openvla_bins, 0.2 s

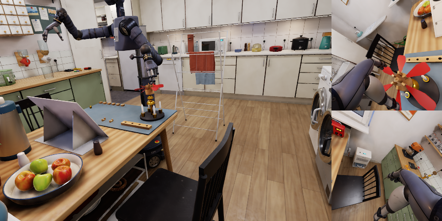R -885 -559 1526, 7 93 36, -85 24 -46, 96, tips 15 -12 123, 21 106 124, 4 106 125, -13 107 122, -28 104 102. L -93 -192 1264, 17 93 33, -22 -29 93, 96, tips 15 12 123, 24 -106 124, 6 -106 125, -10 -40 66, -22 -40 59. Base. Camera 1270, -7 -93 -35

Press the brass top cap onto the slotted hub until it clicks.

128 128 128 128 128 128 255 128 128 128 128 128 128 128 128 128 128 128 128 128 128 128 116 116 129 128 132 130 255 128 123 128 128 133 128 128 131 128 128 128 128 128 128 128 128 128 128
